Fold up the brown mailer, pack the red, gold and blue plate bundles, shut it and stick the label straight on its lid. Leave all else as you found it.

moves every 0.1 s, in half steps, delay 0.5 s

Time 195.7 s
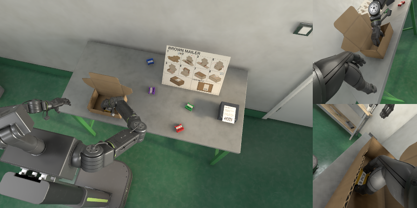C565 R409862406496600501405496532037t513508604i517554605m503562605r490562602l477553592e471792343 L348830395507600505426508434067t513501604i518421605m504421605r489420602l477420590e260767353

Rt500503500i500499500m500499500r500499500
Rt500499500i500501500m500501500r500501500l500501500
Rt500499500i500501500m500501500r500502500l500502500
Rt500498500i500502500m500502500r500503500l500503500
Rt500498500i500503500m500503500r500503500l500503500
Rt500494500i500511500m500508500r500508500l500510500
Rt500491500i500520500m500512500r500512500l499519500
Rt500493500i500518500m500512500r500512500l500518499
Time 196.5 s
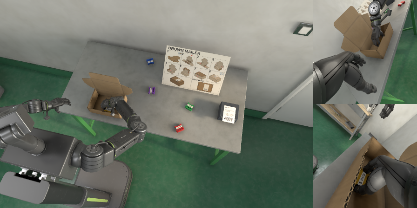C565 R409862406495600501405495532040t513506604i518555606m503563606r490563603l477554592e471792343 L348830395507600505426508434067t513501604i518421605m504421605r489420602l477420590e260767353

Rt500498500l501512498
Rt500503500m500503500l501506498
hold
R501484498 L500490503501500498500
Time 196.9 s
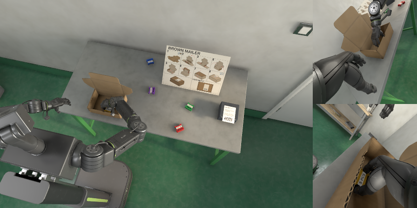C565 R409862406495600501405495532046t513504604i518559606m503566606r490566603l477558592e471792343 L348830395507600505426508434067t513501604i518421605m504421605r489420602l477420590e260767353

R501446498 L503470515502502494500
R503408497 L504450527506502489500
R505380497 L505436535507502488500
R511368493502506501500 L505428535509502489500
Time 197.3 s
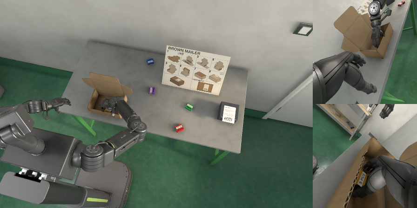C565 R409862406495600501405495532065t513499605i518577606m503578606r490578603l477576591e471792343 L348830395507600505426508434067t513501604i518421605m504421605r489420602l477420590e260767353

R525368492503514503500 L506426536509502489500
R541372487503524505500e565440471 L506424536508502491500
R558376483505534507500 L505424535506500492500
R567380478506540508500 L506422534505500494500
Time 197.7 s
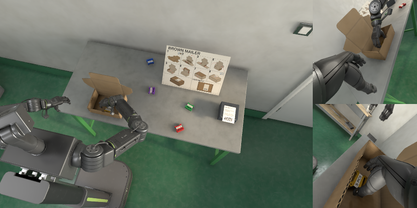C565 R409855407495600501405495532064t513501605i518577606m503578606r490578603l477579590e474790343 L348826398509599506426511434067t513501604i518421605m504421605r489420602l477420590e259765354

R573384477506544508500 L506422531505500494500
R576384477506546508500 L506422531
R576386477506546508500 L507422529
R576386477506546508500 L507422529504498498500
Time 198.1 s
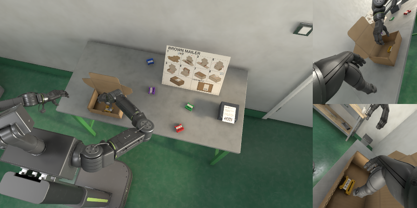C565 R413833406494600503408493540064t513501605i518577606m503578606r490578603l477579590e486779339 L349813405516598511426519436067t513501604i518421605m504421605r489420602l477420590e258760354

R575386478506546508500 L507420529
R575386478506546508500 L508420528
R575386478506546508500 L508420528
R576386477506546508500 L507420526502498501500
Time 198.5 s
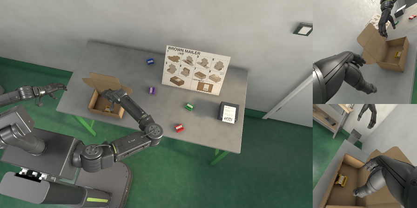C565 R423816403492599508419489558064t513501605i518577606m503578606r490578603l477579590e494772331 L350803410518597513426522436067t513501604i518421605m504421605r489420602l477420590e258758355

R575386478509546508500 L507420526
R566398479508540506500 L505430522
R545430486505528504500 L504452514503500500500
L502474507
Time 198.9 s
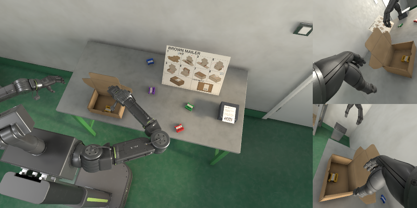C565 R437796400490598515439482578064t513501605i518577606m503578606r490578603l477579590e503761316 L351789415519597515427524436067t513501604i518421605m504421605r489420602l477420590e260757359

hold
hold
hold
hold
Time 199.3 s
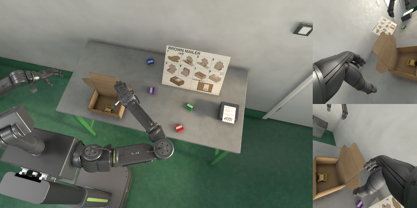C565 R447780398491597521458477588064t513501605i518577606m503578606r490578603l477579590e505755309 L352778419518597515427524436067t513501604i518421605m504421605r489420602l477420590e262758363

B501500499
B506500495
B513499489
B522498482
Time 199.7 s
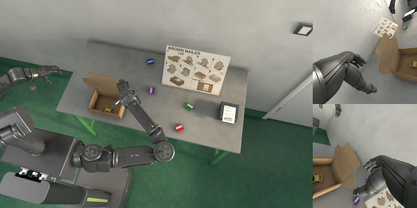C565 R450776397491597522464476590064t513501605i518577606m503578606r490578603l477579590e506753306 L352775420518597516427524436067t513501604i518421605m504421605r489420602l477420590e263758365

B529497475
B536497469
B542496464
B547495460
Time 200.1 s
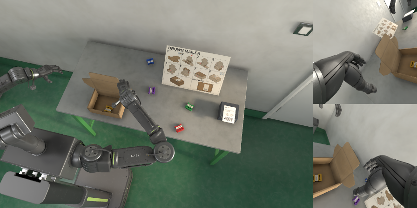C565 R452775397492597522466476591064t513501605i518577606m503578606r490578603l477579590e507753307 L355775422519597516426525437067t513501604i518421605m504421605r489420602l477420590e265758369

B551494456
B555494453
B557494451
B558494451
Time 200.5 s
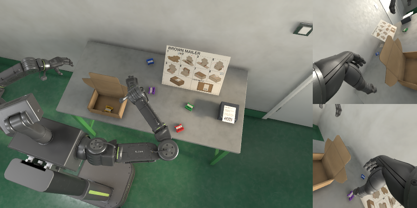C565 R466776405494597523474476594064t513501605i518577606m503578606r490578603l477579590e512753309 L372775438520597514421524444067t513501604i518421605m504421605r489420602l477420590e278758393

B558493451
B557493451
B554494453
B551495456
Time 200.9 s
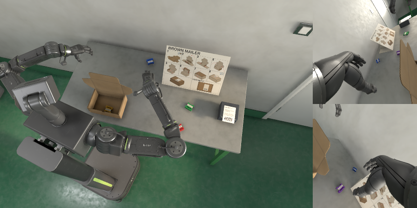C565 R490776413497597523487477596064t513501605i518577606m503578606r490578603l477579590e522753312 L401775459522597511414524455067t513501604i518421605m504421605r489420602l477420590e301758427

B547495460
B542496464
B536497469
B529497475
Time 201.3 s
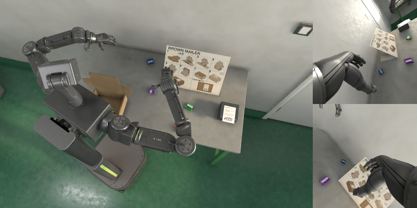C565 R515776418500597523501477597064t513501605i518577606m503578606r490578603l477579590e532753313 L434775477523597508408524468067t513501604i518421605m504421605r489420602l477420590e330758459

L495498496 B521498482
B513499489
B506500495
hold
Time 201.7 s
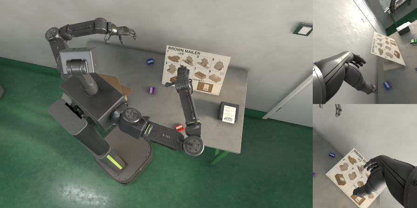C565 R535776419503597523512477596064t513501605i518577606m503578606r490578603l477579590e539753312 L461775487524597505405524479067t513501604i518421605m504421605r489420602l477420590e355758481

R496498499
hold
hold
hold
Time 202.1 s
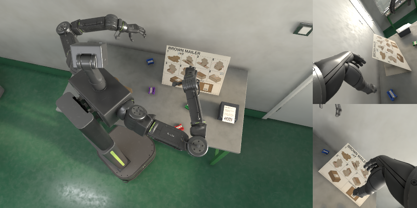C565 R542776418504597523516476596064t513501605i518577606m503578606r490578603l477579590e542753312 L470775489524597504405524483067t513501604i518421605m504421605r489420602l477420590e364757487

hold
hold
hold
R493532474497490500500t499495500i500506500m500506500r500505500l500504498 L505534507500498503500t500505500i500495500m500495500r500495500l500495498
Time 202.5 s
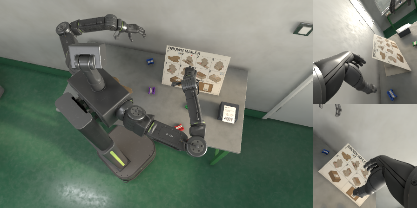C565 R541776418504597523516476596064t513501605i518577606m503578606r490578603l477579590e542753312 L469775489524597504405524482067t513501604i518421605m504421605r489420602l477420590e364758487

R491568451493482499500t499492500i500509500m500509500r500508500l500507497 L513568516498496506500t500507500i500493500m500493500r500493500l500494497
R487594430491474498500 L521598522498494509500
R487604422491472498500 L522608523498494509500
R485608420491472498500 L522610523500492510500
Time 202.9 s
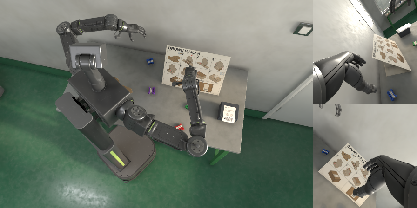C565 R541776419504597523516476596064t513501605i518577606m503578606r490578603l477579590e542753313 L470775489524597504405524482067t513501604i518421605m504421605r489420602l477420590e365758487

R484608419490472500500 L521612522500492510500
R485608420490472500500 L521612522498492509500
R485608420490472500500 L521612525498494509500
R487610422491474498500 L521612525498494509500
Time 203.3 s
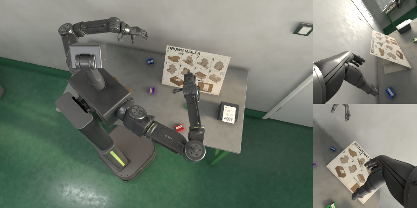C565 R540788410502598520504480598080t512493604i518586605m503586606r490586603l477584588e538751304 L472788492520598504404521480081t512507604i518414605m504414605r489414603l477416588e367763487

R487610422491474498500 L519612524498494509500
R484612422493476499500 L519612524499494507500
R484612422493476499500 L519612524499494507500
R485612423491476498500 L519612524499494507500
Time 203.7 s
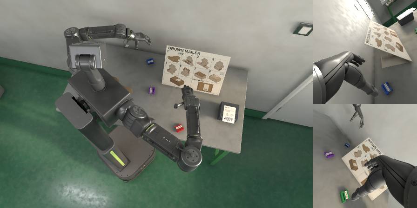C565 R538803399500599516491484598081t512493604i518586605m503586606r490586603l477585587e534749298 L475803496516599503404516476081t513508604i518414605m504414605r489414603l477416588e371769487

R485612423491476498500 L518614522499494507500
R485612423491478498500 L521612522499494507500e547542487
R486606426493480499500 L519606521501496506500
R489576447 L513576516
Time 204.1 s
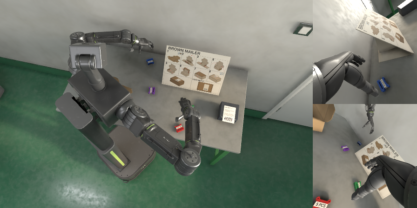C565 R535824385498599511476489596081t512493604i518586605m503586606r490586603l477585587e531748294 L479823500510599502404511473081t513508604i518414605m504414605r489414603l477416588e378779486

R494542469 L506544508
R496516486498496499500 L500516503
hold
hold
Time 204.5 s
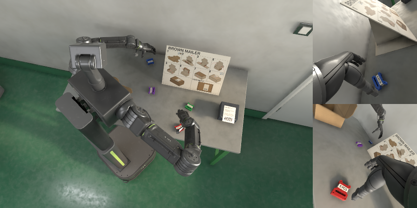C565 R534839375498600507465493594081t512493604i518586605m503586606r490586603l477585587e531750295 L482839504507600501405507470081t513508604i518414605m504414605r489414603l477416588e383784484

hold
hold
hold
hold
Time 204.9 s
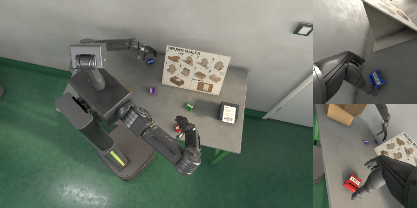C565 R533847369498600505461494592081t512493604i518586605m503586606r490586603l477585587e531753296 L483847505506600502405506469081t513508604i518414605m504414605r489414603l477416588e387788483

R499498502
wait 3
R498498499
hold
hold
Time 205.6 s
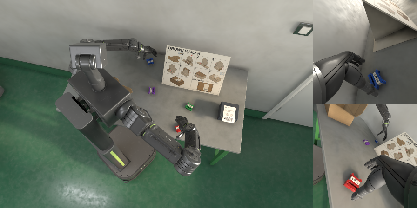C565 R533847369498600505461494592081t512493604i518586605m503586606r490586603l477585587e531753296 L483847505506600502405506469081t513508604i518414605m504414605r489414603l477416588e387788483

R500524500500498500500t500505500i500495500m500496500r500496500l500496502 L501524498500502500500t500494500i500504500m500506500r500504500l500504502
R503550500 L503550497500506500500
R503564500500498500500t500505500i500495500m500496500l500496502 L503564497t500494500i500504500m500506500r500504500l500504502
R503562500t500504500i500496500m500496500r500496500l500496502 L501564498t500495500i500504500m500505500r500504500l500504502
R500556497t500505500i500495500m500496500l500496502 L500556500500502500500t500494500i500505500m500506500r500504500l500504502
R497548497t500505500m500496500r500496500l500496502 L498548499t500494500r500504500l500504502
R497534497t500505500i500496500m500495500r500496500l500496501 L497532497t500495500i500504500m500505500r500504500l500505501
